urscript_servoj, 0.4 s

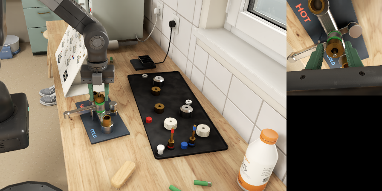R joints 5 28 106 0 46 -80, 434 -101 103, 0 0 -100, 97 -26 0, 41. Torso joints 542. Base. Camera 299 -918 670, 29 78 -56, 95 -32 4
servoj([0.0931, 0.4941, 1.8543, -0.0054, 0.7963, -1.4001])
rq_move(161)
set_torso([0.542])
set_base([0.000, 0.000, 0.0000])

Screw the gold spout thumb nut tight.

rq_move(253)
set_base([0.000, 0.000, -0.0003])
